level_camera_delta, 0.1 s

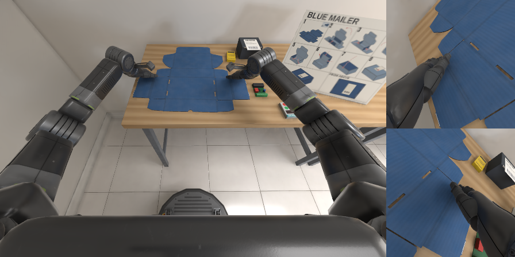R 220 496 538, 0 99 -13, -6 13 99, 31, tips 56 104 74, 28 143 98, 5 157 98, -18 144 97, -40 121 88. L -238 496 550, -2 99 -13, -11 -13 -99, 30, tips 56 -104 74, 27 -142 98, 4 -156 98, -17 -145 98, -39 -120 89. Base. Head 0 55. Camera 1354, 0 85 53, 100 0 0

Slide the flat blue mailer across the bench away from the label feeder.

R500501458497500500499t500500500i501502496m500496506r500500500l500499500 L499501455497499500498t500500500i501498496m500504504r500500500l499497496 B500500500
